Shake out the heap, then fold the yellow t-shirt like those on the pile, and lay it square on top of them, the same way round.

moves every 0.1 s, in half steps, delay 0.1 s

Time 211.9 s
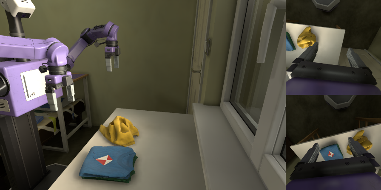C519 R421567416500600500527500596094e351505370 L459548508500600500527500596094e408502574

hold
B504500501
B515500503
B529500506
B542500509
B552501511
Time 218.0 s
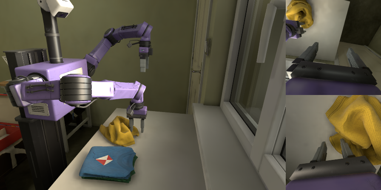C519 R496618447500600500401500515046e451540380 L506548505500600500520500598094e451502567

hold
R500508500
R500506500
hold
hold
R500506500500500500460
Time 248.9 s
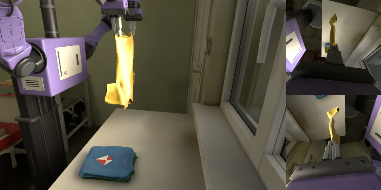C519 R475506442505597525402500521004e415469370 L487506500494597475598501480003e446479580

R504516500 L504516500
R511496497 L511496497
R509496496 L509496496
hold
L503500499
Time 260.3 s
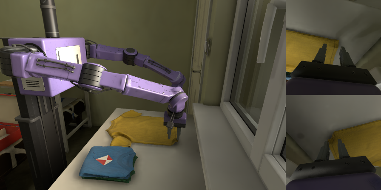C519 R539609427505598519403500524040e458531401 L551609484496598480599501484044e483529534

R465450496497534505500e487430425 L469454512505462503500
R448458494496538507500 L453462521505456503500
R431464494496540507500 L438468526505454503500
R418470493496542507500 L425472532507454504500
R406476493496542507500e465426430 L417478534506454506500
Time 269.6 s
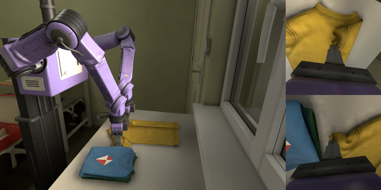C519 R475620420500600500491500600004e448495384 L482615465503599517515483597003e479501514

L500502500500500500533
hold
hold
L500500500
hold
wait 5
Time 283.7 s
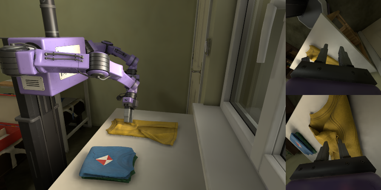C519 R483613466492585448540550577032e457526427 L485593524495597474593513534036e436521600

R509456520520500498500 L563504480500514496500
R516442505524500495500 L572502478500516496500
R525434489526500495500 L573502476502516497500
R536434470528500496500 L572502478503516495500
R543442458528500496500e503472406 L567502477501516494500
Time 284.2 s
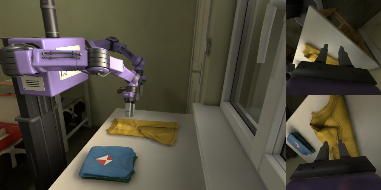C519 R486603468494592461541538583032e459519416 L497594520495597476596511525036e450512593

R548460452525502497500e497486407 L564502478501514494500
R547478449523502497500e495502418 L559504479500512496500
R546492446520500498500e494508429 L556502480500510496500
R546500446517500499500e491514434 L552502482502510497500
R546502443515500498500e491516441 L551502484502510497500
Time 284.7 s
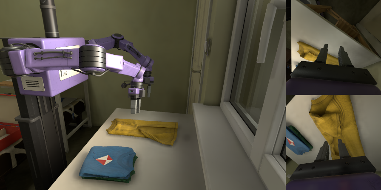C519 R495597458496597477542523588032e458519400 L509594516496597477598508516036e459509585

R545506441515500498500e488520439 L550502483502510497500
R547510437515500498500 L549504485499510497500
R548512435515500498500 L546502486499510497500
R548516431515500498500 L543502486499510497500
R549520429516500496500 L540502487502510497500
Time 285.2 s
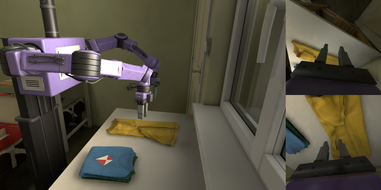C519 R505598447497599487542513590032e456522389 L519595513496597478599506509036e466509578

R551526426516500496500e483532455 L538502488502510497500
R550530425515500498500e479536457 L533500487502508497500
R545530432513500498500 L527500490501508498500
R535528446511500497500 L519502495501506498500
R521518466 L513500498
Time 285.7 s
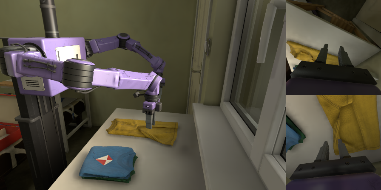C519 R514604432499600498542502591032e452528381 L526595511496598479600505503036e470509573

R510508483
R504502493
hold
hold
B501500500
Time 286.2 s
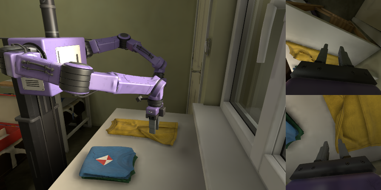C519 R516605429500600500542500591032e452529380 L527595511496598479600504502036e470509572

B510500500
B524500500
B537500500
B540500501
B532500501
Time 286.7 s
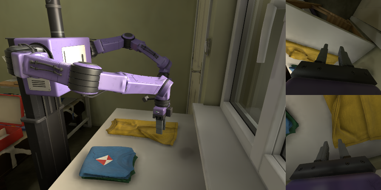C519 R530605426500600500542500591032e465529377 L541595508496598479600504502036e483509569

B516500501
L487492502
hold
hold
hold
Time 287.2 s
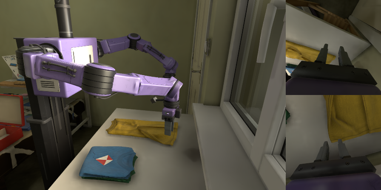C519 R532604426500600500542500591032e469529377 L543594508497598479600504502036e487509569

hold
hold
hold
hold
hold
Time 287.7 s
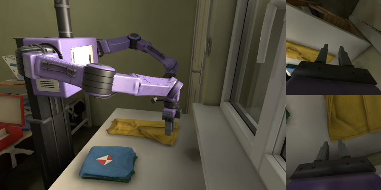C519 R533605426500600500542500591032e469529377 L544595507496598479600504502036e487509569

hold
hold
R501510498
R498520499
R499538497
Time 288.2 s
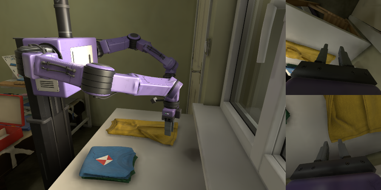C519 R533606426500600500542500591032e469530377 L544595507496598479600504502036e487509569

R501552494
R502562492
R502564492e497534510
R501556494e497532510
R500542496e496526507
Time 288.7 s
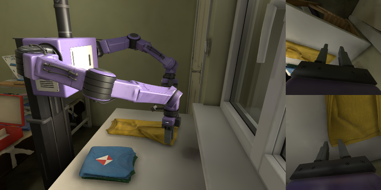C519 R534618425499600500542500591032e469535379 L544595507496598479600504502036e487509569

R502526497
hold
hold
hold
hold
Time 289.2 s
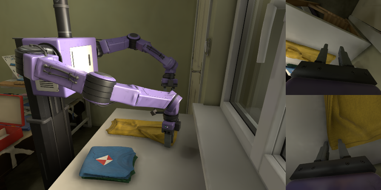C519 R534620424500600500542500591032e469537380 L544595507496598479600504502036e487509569

R499504497500500500468
hold
hold
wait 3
R504500498497496501500
R511494497494492499500
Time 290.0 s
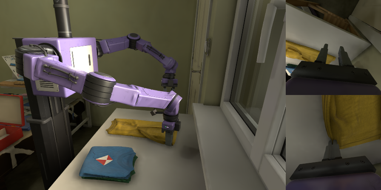C519 R534620424500600501542499591003e469537380 L544595507496598479600504502036e487509569

R517486499492486498500
R524478503489482496500
R524472507488478497500
R523470512485480498500
R523470516482480499500
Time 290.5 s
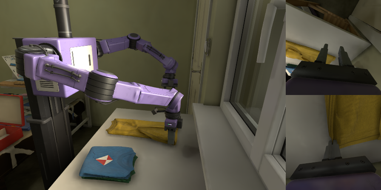C519 R538617425502600495532505595003e471535384 L544595507496598479600504502036e487509569

R522472522482482499500
R520478526481484500500
R516486528481486500500
R514492532481490500500e511506563
R511496532482492499500
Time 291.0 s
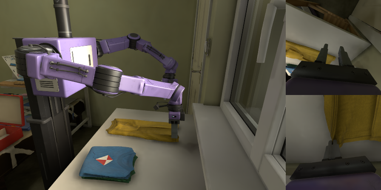C519 R542613429503598483521516596003e474533395 L544595507496598479600504502036e487509569

R508500533482496499500
R508504533482498499500
R507510535481498500500
R505514535481498500500
R502516532484498500500
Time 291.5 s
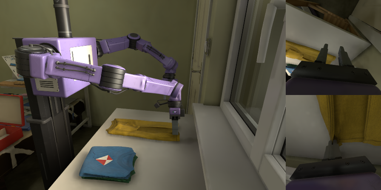C519 R543613436504596471519528594003e475536409 L544595507496598479600504502036e487509569

R501514526
R500510516494498499500
hold
hold
hold
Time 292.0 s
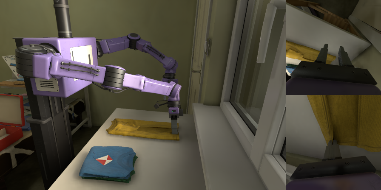C519 R544616440505594465518534592003e474538417 L544595507496598479600504502036e487509569

hold
R499500506
R499502513501500498500
R498504520
R498504520502500497500
hold
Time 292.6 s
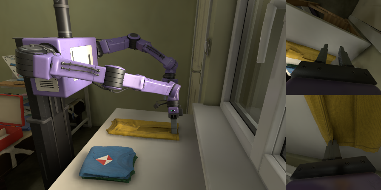C519 R543616442505594465518533593003e473538418 L544595507496598479600504502036e487509569

R498502508
hold
hold
hold
R500500500500500500527
hold
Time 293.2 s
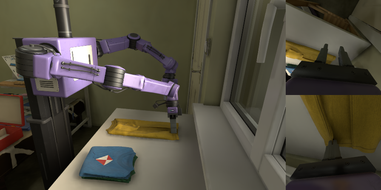C519 R543616443506594466518532593004e473538418 L544595507496598479600504502036e487509569

hold
hold
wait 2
R499482502505500499510 L501502494500500500504
R500464504511498497500 L501504487500502500500
R499450506517492499500e512468433 L503506476501504498500
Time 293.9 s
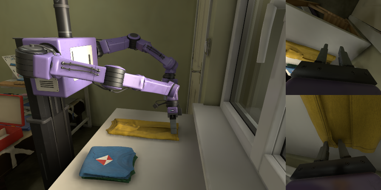C519 R543615444506594467518531593040e474536415 L544596507496598479600504502040e488509568

R498448508521484501500 L502508469
R498456503521472503500 L503506467501504498500
R501466498519464504500 L505506468501504498500
R501476494516456505500 L504504470
R501482491513454505500 L504504470501504498500
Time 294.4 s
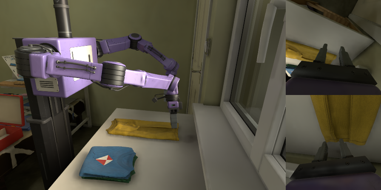C519 R543607444509597479506520598040e475532404 L545597502496598480600504499040e490509565

R501486487512452507500e493502454 L503504472500504500500
R500488484512454507500e494508459 L503504472500504500500
R501492482512454507500 L503504472500504500500
R501492482513454505500 L503504472501504498500
R500494484513452505500 L504504470501504498500
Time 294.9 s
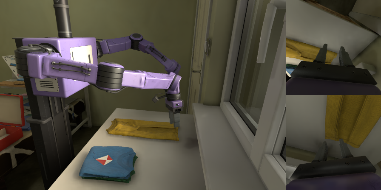C519 R543604442510599491474511596040e474531395 L546598496496598480600503497040e492510560

R500496484513452505500 L504504470501504498500
R501496487513452505500 L505504468501504498500
R501498491511452504500e492516481 L504506465501506498500
R502500492508452502500e492516486 L505508464
R501502494507452500500e494520490 L505510461501506498500
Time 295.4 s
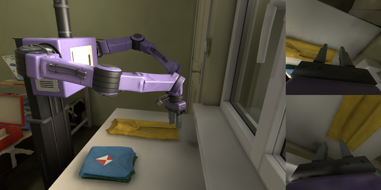C519 R544603439507600504441501581040e473534389 L547599489496598481600502493040e495510553

R504504493507452497500 L504512458
R504506493507452497500 L505514456501506498500
R503508495505452496500 L505518452
R502508497505452496500 L507520453501506498500e512522461
R502510497505452496500 L506522450
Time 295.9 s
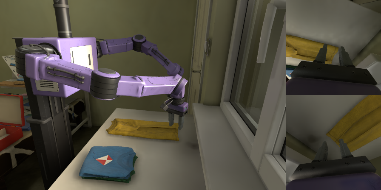C519 R544604438506599510418499557040e471536387 L548602481496598482599502490040e498512545

R502514497507450497500 L506524450499506497500
R502516497507450497500 L506524448499506497500
R502516497505452496500 L507526449
R501514498504460498500e495516504 L507522453501504498500
R500512500504468498500e499516506 L504518463
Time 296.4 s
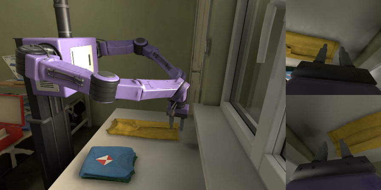C519 R545607437504599515404500527040e471539387 L549606471497598483599501486040e500517536

R500508500503480499500e500514507 L503510476
hold
L500502496
hold
hold
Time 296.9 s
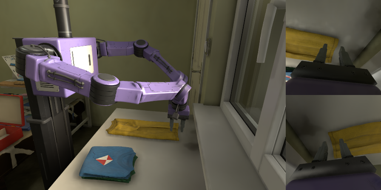C519 R545608437502599517401500516040e471541388 L550608467497599483599500485040e501519533

R500516500501500503500 L501514498501502503500
R502530501500500507500 L504530498500502507500
R502544501501500510500 L505542499501500510500
R504548500502500513500 L507548500502500513500
R504548500502500513500 L507548497502500513500
